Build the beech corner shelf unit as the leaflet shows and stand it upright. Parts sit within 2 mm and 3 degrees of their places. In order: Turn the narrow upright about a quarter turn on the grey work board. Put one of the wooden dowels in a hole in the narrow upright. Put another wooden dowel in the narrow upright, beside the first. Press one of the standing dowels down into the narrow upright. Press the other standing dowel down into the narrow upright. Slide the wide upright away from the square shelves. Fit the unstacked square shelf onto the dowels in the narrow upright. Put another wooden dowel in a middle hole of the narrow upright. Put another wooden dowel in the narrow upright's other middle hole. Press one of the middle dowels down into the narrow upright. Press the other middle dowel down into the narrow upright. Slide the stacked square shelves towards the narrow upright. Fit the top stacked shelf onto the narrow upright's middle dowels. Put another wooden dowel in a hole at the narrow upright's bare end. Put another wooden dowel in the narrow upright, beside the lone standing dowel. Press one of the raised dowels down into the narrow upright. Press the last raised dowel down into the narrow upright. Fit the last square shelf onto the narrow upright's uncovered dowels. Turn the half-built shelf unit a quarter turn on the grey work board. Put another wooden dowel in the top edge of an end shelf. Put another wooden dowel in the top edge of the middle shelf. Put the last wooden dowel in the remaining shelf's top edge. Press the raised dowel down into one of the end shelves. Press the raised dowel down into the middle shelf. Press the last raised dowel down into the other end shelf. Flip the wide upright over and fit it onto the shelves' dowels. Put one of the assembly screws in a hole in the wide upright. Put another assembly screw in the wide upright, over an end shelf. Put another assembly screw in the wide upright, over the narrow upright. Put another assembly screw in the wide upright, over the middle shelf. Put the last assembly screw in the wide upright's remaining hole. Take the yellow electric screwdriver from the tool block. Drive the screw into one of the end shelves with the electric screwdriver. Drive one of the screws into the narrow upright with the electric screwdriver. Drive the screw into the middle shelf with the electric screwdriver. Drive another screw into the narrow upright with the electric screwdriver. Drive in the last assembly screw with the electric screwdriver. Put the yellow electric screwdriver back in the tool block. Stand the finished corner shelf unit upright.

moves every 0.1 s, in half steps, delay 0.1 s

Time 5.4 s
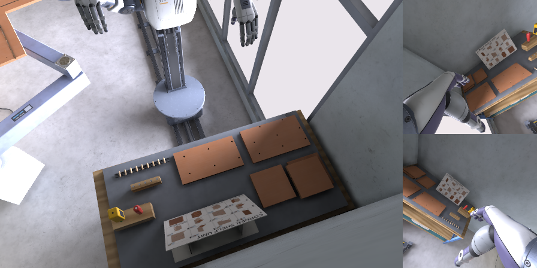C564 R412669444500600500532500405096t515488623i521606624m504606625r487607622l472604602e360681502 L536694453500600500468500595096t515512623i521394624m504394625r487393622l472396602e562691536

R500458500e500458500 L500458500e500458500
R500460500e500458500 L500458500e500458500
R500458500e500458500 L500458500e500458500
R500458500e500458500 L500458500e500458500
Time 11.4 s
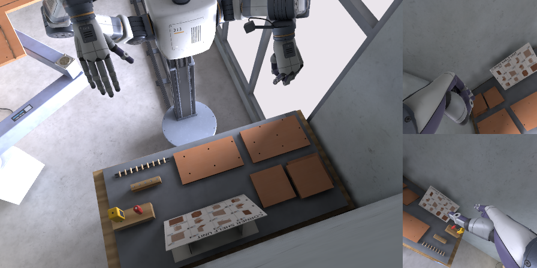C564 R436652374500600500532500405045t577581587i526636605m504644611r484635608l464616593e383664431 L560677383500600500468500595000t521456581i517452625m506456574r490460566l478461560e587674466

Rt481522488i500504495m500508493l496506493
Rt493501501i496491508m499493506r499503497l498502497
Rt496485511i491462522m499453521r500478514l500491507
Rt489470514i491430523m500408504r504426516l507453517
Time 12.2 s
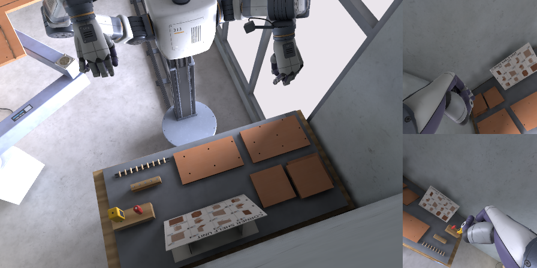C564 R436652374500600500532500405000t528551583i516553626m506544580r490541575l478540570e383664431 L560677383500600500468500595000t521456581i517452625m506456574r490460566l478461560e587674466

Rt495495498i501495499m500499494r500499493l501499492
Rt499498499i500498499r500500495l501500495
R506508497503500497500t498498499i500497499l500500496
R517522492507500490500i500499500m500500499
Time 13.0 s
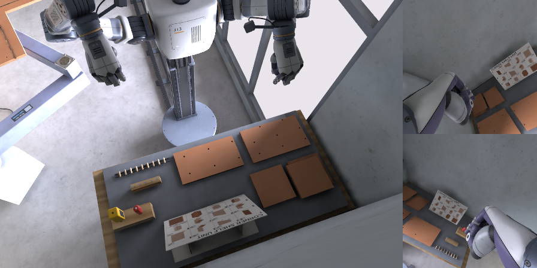C564 R446665371519597515532508406000t521544581i517548624m506543574r490540566l478539559e380669428 L560677383500600500468500595000t521456581i517452625m506456574r490460566l478461560e587674466

R581612494557512444500e475556474
R582614504570520440500e471562475
R580614514584530438500e466570480
R573606521599538438500e463578485
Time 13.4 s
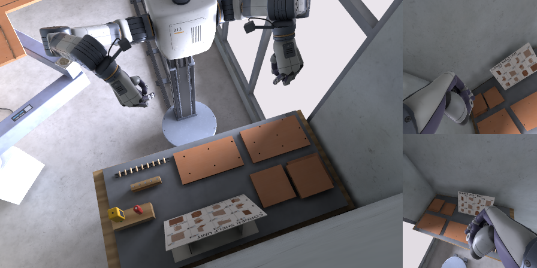C564 R465687374558565550529542414000t521544581i517548624m506543574r490540566l478539559e375682423 L560677382500600500468500595000t521456581i517452625m506456574r490460566l478461560e587674466

R562598518611546440500e463580491
R548592509624554444500e462576501
R533592499632558450500e462572509
R516594490635558458500e462570515
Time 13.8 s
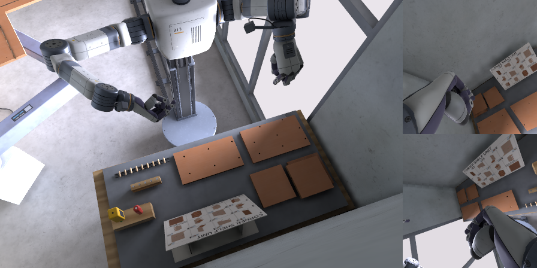C564 R477704376589489545530587462000t521544581i517548624m506543574r490540566l478539559e367697422 L560677382500600500468500595000t521456581i517452625m506456574r490460566l478461560e587674466

R502600484633558465500e466564519
R489606483629554472500e467556524
R482610484622550479500e471548525
R476606490609544483500e478534524
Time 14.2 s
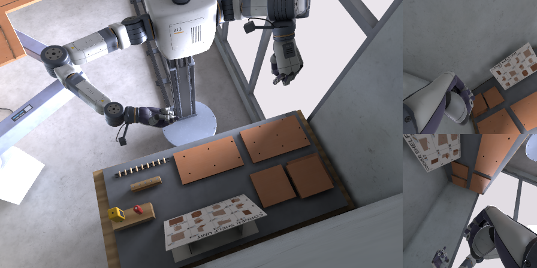C564 R476724370588457479547582531000t521544581i517548624m506543574r490540566l478539559e360709426 L560677383500600500468500595000t521456581i517452625m506456574r490460566l478461560e587674466

R476598498594538487500e478532524
R480580503572530491500e481526521
R483560505551520495500e491514514
R490536504528512498500
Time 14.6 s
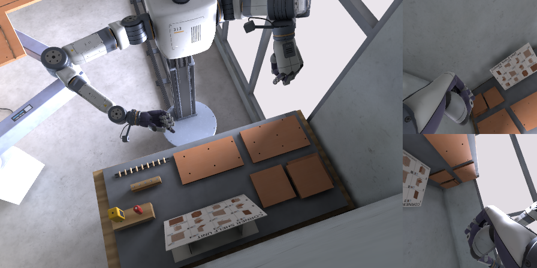C564 R471742368577475441562553558000t521544581i517548624m506543574r490540566l478539559e357714430 L560677383500600500468500595000t521456581i517452625m506456574r490460566l478461560e587674466

hold
R500502500503500500500
hold
hold
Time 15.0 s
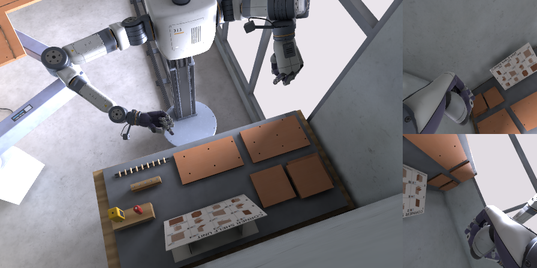C564 R470744368575478438563550559000t521544581i517548624m506543574r490540566l478539559e356715431 L560677383500600500468500595000t521456581i517452625m506456574r490460566l478461560e586675466

hold
R501500496503502500500
R503502486508506500500
R505506470517514497500
R508512456528520495500
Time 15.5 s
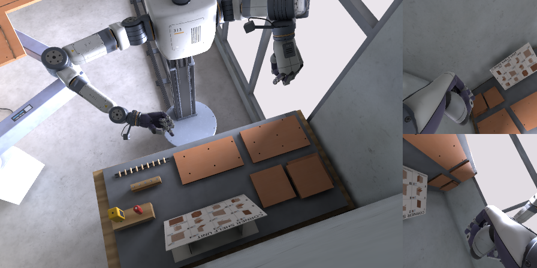C564 R471745365572482433566546559000t521544581i517548624m506543574r490540566l478539559e358714429 L560677383500600500468500595000t521456581i517452625m506456574r490460566l478461560e586675466

R509520444541526491500e517514472
R511526434550532488500e520522469
R512538432558536485500e526526464
R515546432568540481500e533530462 Le499502499
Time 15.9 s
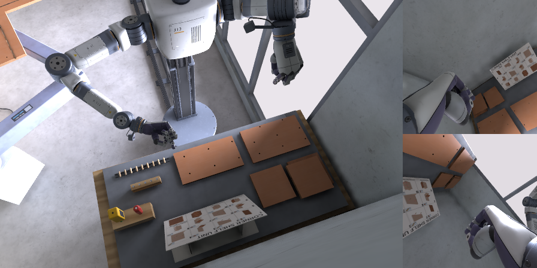C564 R472751352555503417581520555000t521544581i517548624m506543574r490540566l478539559e363718423 L560677383500600500468500595000t521456581i517452625m506456574r490460566l478461560e587674466

R518558435577544479500e537538461
R519570445584546474500
R520582458590546472500
R522592473595548469500
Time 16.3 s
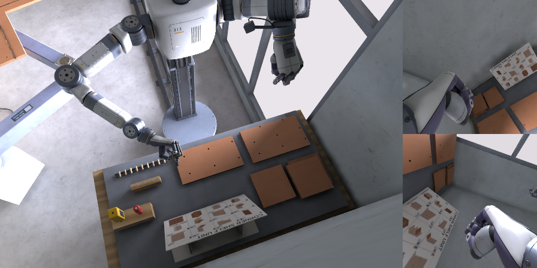C564 R476767340532547418595480526000t521544581i517548624m506543574r490540566l478539559e371726415 L560677383500600500468500595000t521456581i517452625m506456574r490460566l478461560e587674466

R523596489597548468500e541578479 L500500500
R523598506597546468500e536582491
R522592520591542470500e533574496
R522584531585538473500e530568502
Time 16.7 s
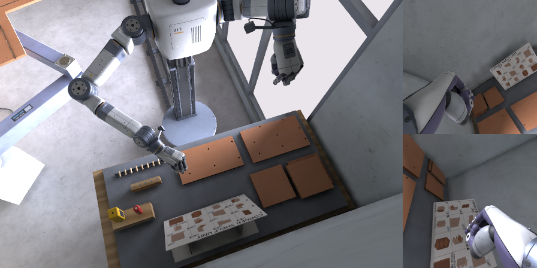C564 R480788342526587457588460472000t521544581i517548624m506543574r490540566l478539559e379741412 L560677382500600500468500595000t521456581i517452625m506456574r490460566l478461560e587675466

R521576539580536476500e528566506
R516562537570530480500e522556509
R514548531558524483500e518544510
R511536526543516487500e514534509
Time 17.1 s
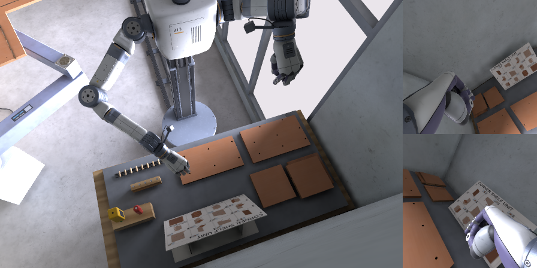C564 R484802351534594499572473436000t521544581i517548624m506543574r490540566l478539559e383753414 L560677383500600500468500595000t521456581i517452625m506456574r490460566l478461560e587675466

R507522518528510492500e508522506
R503510509513506496500
R501502501504502499500
hold
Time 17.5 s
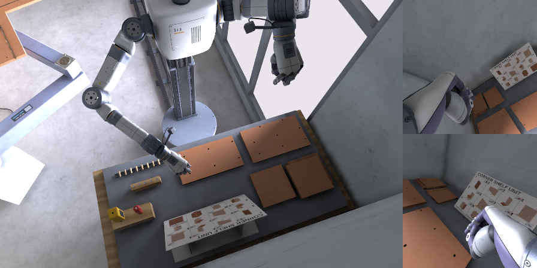C564 R485805354538592510567479429000t521544581i517548624m506543574r490540566l478539559e385756415 L560677382500600500468500595000t521456581i517452625m506456574r490460566l478461560e587675466

hold
R518518496 L491528506496502501500
R541540491 L480560511493502501500
R564564485 L473594515489502503500
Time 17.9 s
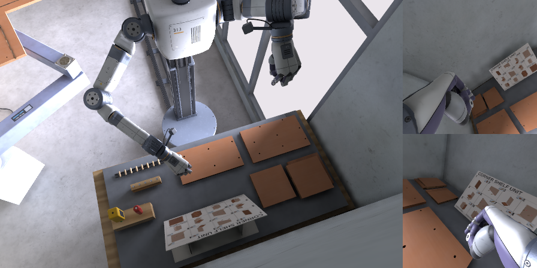C564 R489809354538592510568479429000t521544581i517548624m506543574r490540566l478539559e389759414 L557683384500600497469502595000t521456581i517452625m506456574r490460566l478461560e591678467

R578578480 L467614518486504505500e556558524
R584588480 L464626521486506505500e553560526
R577588481 L461626523484504504500e545558523
R550580488 L457626525484504504500e536562518
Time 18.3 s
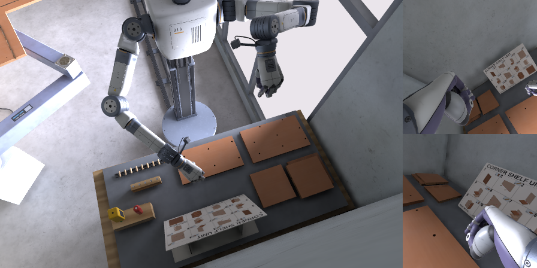C564 R505826350538592510568480430000t521544581i517548624m506543574r490540566l478539559e408767411 L550708387497599487471512595000t521456581i517452625m506456574r490460566l478461560e601690472

R523568492 L456626523484506504500e529560513
R504540496 L456624523484506504500
R501514499497500500500 L456626523484504504500
L460624522484504504500
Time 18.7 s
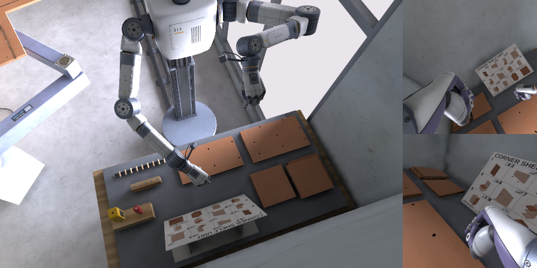C564 R508835349538592510568479430000t521544581i517548624m506543574r490540566l478539559e415771413 L541734391494597475474522594000t521456581i517452624m506456574r490460566l478461560e606703474

L460626522483506505500e506570494
L460626522483506505500e504576493
Re501498499 L460624522484504504500e496580487
L459624521484504504500e488590484
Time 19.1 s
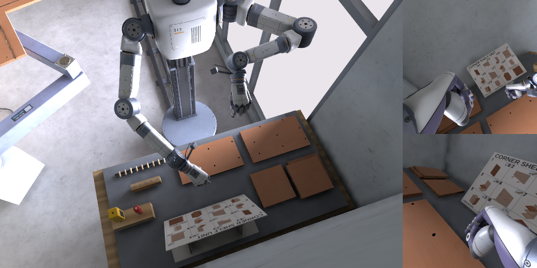C564 R508835349538592509568479430000t521544581i517548624m506543574r490540566l478539559e415771413 L533760395490593464476532592000t521456581i517452624m506456574r490460566l478461560e607719472

L459628521484504504500e485594487
L459624521484506504500e480600494
L459626521484506504500e476602498
L461624521482504504500e470602504
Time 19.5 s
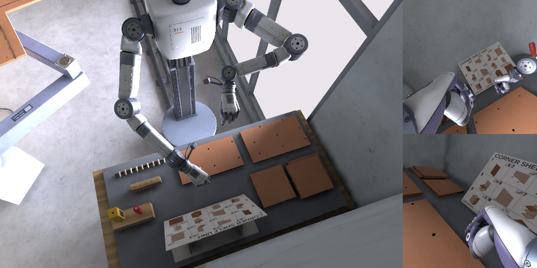C564 R508835349538592509568479430000t521544581i517548624m506543574r490540566l478539559e415771412 L523786399486588455478541588000t521456581i517452624m506456574r490460566l478461560e603740470

L461622521482504504500e466596508
L460624522483504503500e460596511
L459624521484504504500e456592512
L461626521484504504500e450586512
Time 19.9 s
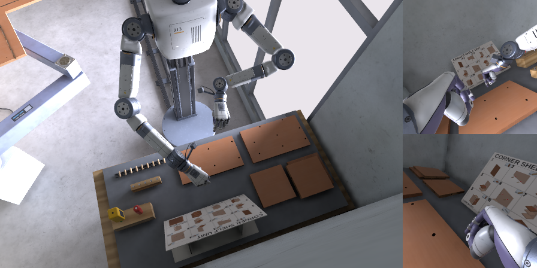C564 R508835349538592509568479430000t521544581i517548624m506543574r490540566l478539559e415771413 L515812403482582445479551583000t521456581i517452624m506456574r490460566l478461560e594760472

L466622519484504504500e449576513
L476604512489504503500e455560511
L487578507e467540507
L497542503
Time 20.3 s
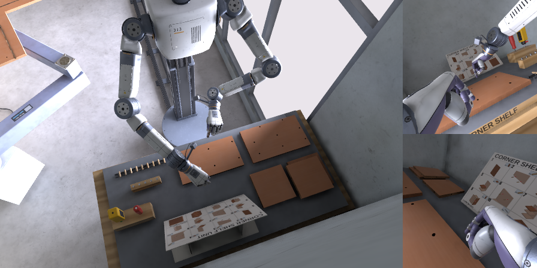C564 R508835349538592509568479430000t521544581i517548624m506543574r490540566l478539559e415771413 L509834406479577440480557580000t521456581i517452624m506456574r490460566l478461560e585772474

L500514500
hold
hold
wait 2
R500516500 L503516497
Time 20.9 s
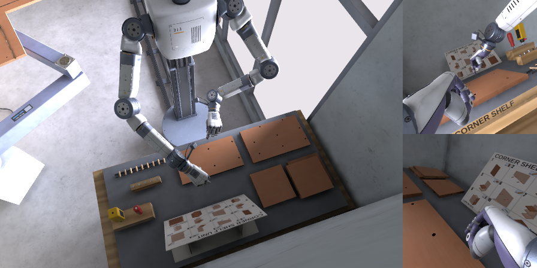C564 R508835349538592509568479430000t521544581i517548624m506543574r490540566l478539559e415771412 L509835406480577440480557580000t521456581i517452624m506457574r490460566l478461560e584773474

R500532500 L503534497
R501540501 L503540494
R500534503 L503534492
R497522511 L506520486
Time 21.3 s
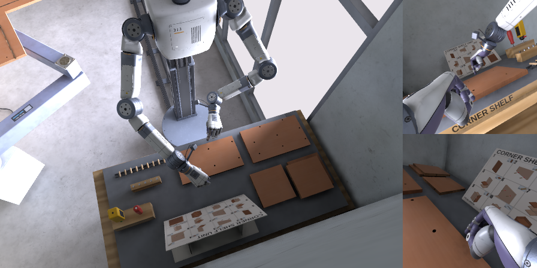C564 R509841349538592509568479430000t521544581i517548624m506543574r490540566l478539559e419775415 L510842405480577440480557580000t521456581i517452624m506457574r490460566l478461560e582776475

R488510517500502500500 L510508482e499494490
R467500518500512500500 L530498482507496502500e517480492
R445502520501520501500i499503501 L551498484517492503500e533470499
R436502529501524501500 L565498476521490505500e538464502
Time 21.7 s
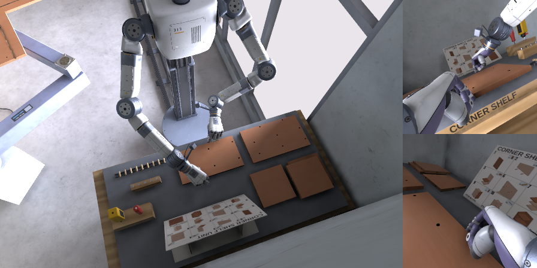C564 R504843352539592507564479426000t521544581i516555626m506543574r490540566l478539559e410774416 L514844402479579442479554581000t521456581i518458622m506456574r490460566l478461560e584773474

R437504539500524500500i501494499 L564496466520492506500e534462498
R439504543501524499500i502489498 L554496458518492505500e523466489
R440502541501524499500i502486497 L536496451518490505500e507472479
R436502537500522500500i503484496 L515494444517492506500i498490504e492480469
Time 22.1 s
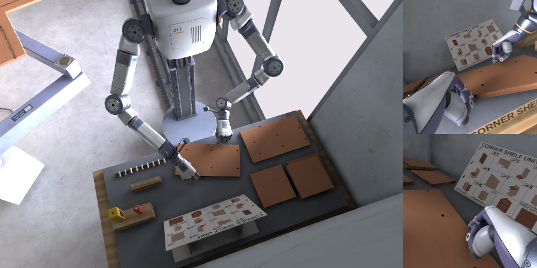C564 R491843357539592500550479416000t521544581i515562628m506543574r490540566l478539559e397781428 L525844397479586453472541587000t521457581i519461621m506457574r490460566l478461560e589767472

R436502534500518500500i503483496 L494494442515494504500i498488504e481486460
R440502533501516499500i503484496 L478496440514494503500i498489504e470490454
R443502539501518499500i503483495 L471494436514494506500i498488504e461490451
R450504552503518500500i503479494 L466494430515494507500e454488447
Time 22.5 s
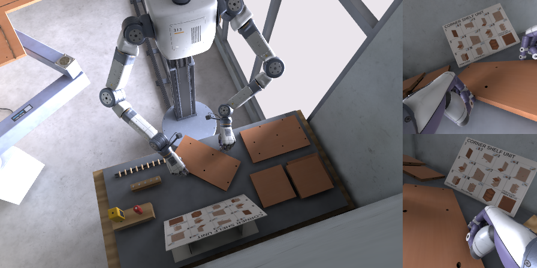C564 R478843362539592494538478410000t521544581i515562628m506543574r490540566l478539559e388785441 L526844386479590462466530589000t521457581i518458622m506456574r490460566l478461560e586764465

R458506560503518500500i504477494 L463494430515494507500i498486504e451486447
R475502558503514497500i504473493 L471490447513496507500i497485504e467486460
R489494549503508497500i505469491 L485482470507500507500i497485504e488482476
R497472537501504499500i505468490 L493462484503502506500i498489503
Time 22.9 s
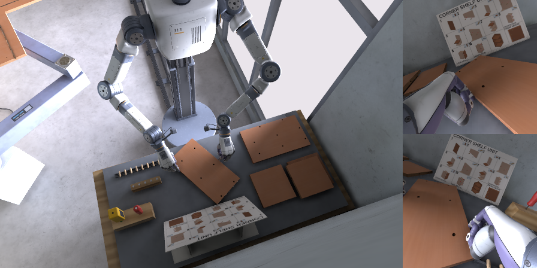C564 R468843369538592489525479406000t521544581i516554626m506543574r490540566l478539559e383788454 L524843375477593470460519590000t521456581i517448626m506456574r490460566l478461560e580760457

R494448514i504480490 L506448494
R494448503i502489494 L507450496501498501500i500499500
R496462499t500501500i499503501 L504460499i501509498
R497478497i499508503 L500476500i502513497
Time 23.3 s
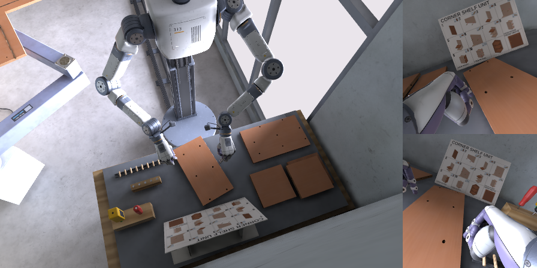C564 R467833372538592489524478405000t521543581i519536619m506543574r490540566l478539559e380786455 L525834374475592471460518590000t521456581i515441627m506456574r490460566l478461560e584754457

Li501509498
R501498501i499505503
Li500501500
R503498497 L501504499
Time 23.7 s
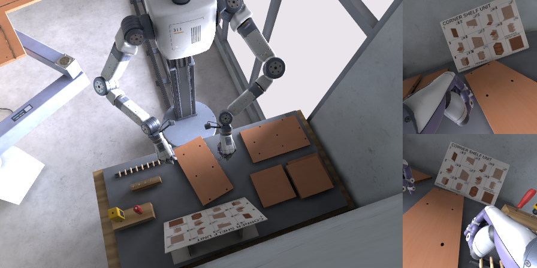C564 R467832372538592489524479405000t521544580i518545623m506543574r490540566l478539559e379786455 L525831374475593471460518590000t521456581i517452624m506457574r490460566l478461560e585754457

R506488489500496500500i499502501 L509510492497502500500
R512484478500492500500 L514516483494504497500e497504500
R521500455500490500500i500502501 L520518481493504496500e494506500
R525524437500492500500 L519518479494502497500e494508500
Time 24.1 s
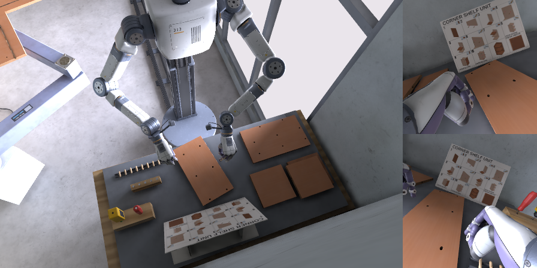C564 R468829369538592490527478406000t521544580i517547624m506543574r490540566l478539559e381784449 L527834372476592469462520590000t521456581i517452624m506457574r490460566l478461560e584755457

R522532437 L513512487496502499500
R515528452
R509514475
R502504493500500500500
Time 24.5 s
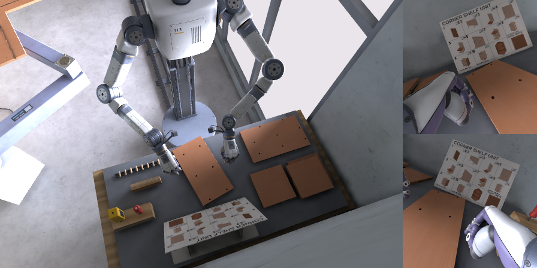C564 R473835357538592491530479407000t521544580i518547624m506543574r490540566l478539559e387784441 L529836369477592467463523590000t521456581i517452624m506457574r490460566l478461560e584756457

R500500503 L499500501
hold
R500504500 L499504499
R500516500 L500516497
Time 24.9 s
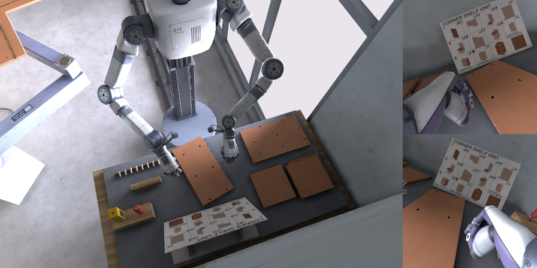C564 R473835357538592491530479407000t521544580i518547624m506543574r490540566l478539559e387784441 L529836370477592467463523590000t521456581i517452624m506457574r490460566l478461560e583756457

R501530501 L499530499
R503536503 L497536500
R507532504 L493530498
R511520506 L487518496
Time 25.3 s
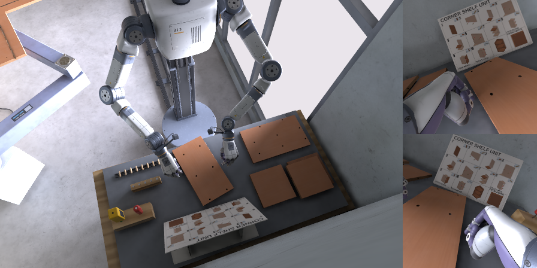C564 R473841358538592491530479407000t521544580i518547624m506543574r490540566l478539559e390786442 L529841369477592467463523590000t521456581i517452624m506457574r490460566l478461560e580761457

R514508512 L483508494e483504491
R501500533500502500500 L481502515501498501500e494500497
R486500555500504500500 L478500535e506502506
R481500569500506500500i500498499 L473498532506498503500
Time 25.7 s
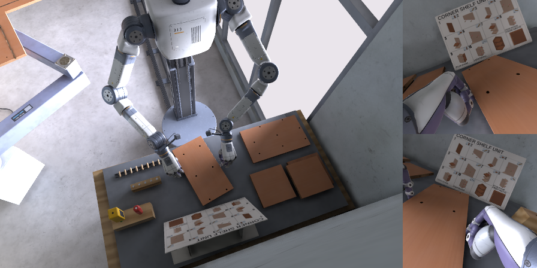C564 R474843362538592491529479407000t521544580i517551625m506543574r490540566l478539559e389789447 L526843370477592467462522590000t521456581i517451625m506457574r490460566l478461560e579761457

R478498566500508500500i500496499 L473496515507498504500
R477494545501506499500 L487492504
R477486517501504499500 L506486500504500501500i500503499
R483468500i500498499 L513466499
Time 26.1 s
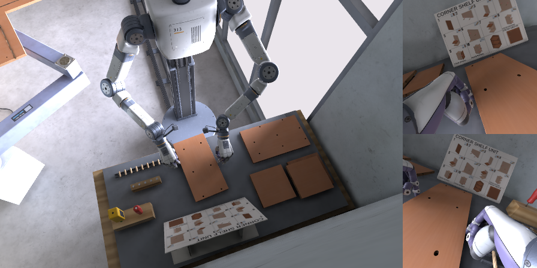C564 R469842372538592489525479405000t521544580i517548624m506543574r490540566l478539559e384790457 L523842374476592470461519590000t521456581i517451625m506457574r490460566l478461560e580760457

R490452498i499500500 L513452499i500501500
R496450499i500501500 L507450502e523466498
R497460500 L503460503i500499500e516472496
R499476501 L501478501e509484497
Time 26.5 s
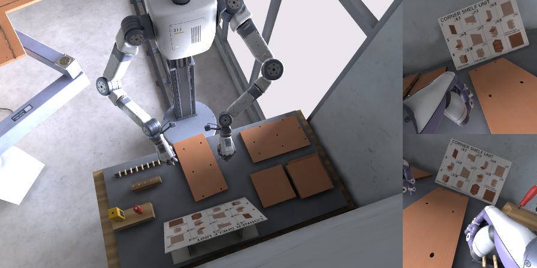C564 R467833372538592489524479405000t521544580i517547624m506543574r490540566l478539559e381787456 L525833374475593471461518590000t521456581i517453624m506457574r490460566l478461560e584754456

hold
Li500498501
Ri500502501 Li500498501
R500502497
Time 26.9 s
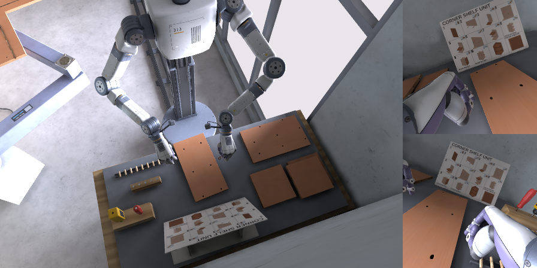C564 R467832372538592489524479405000t521544580i518546624m506543574r490540566l478539559e380787456 L525832374476593471461518590000t521456581i518454624m506457574r490460566l478461560e585753456

R504508487 L502508493
R510514476 L504516487497500500500
R512518469500498500500 L506520483
R512518469 L507518485
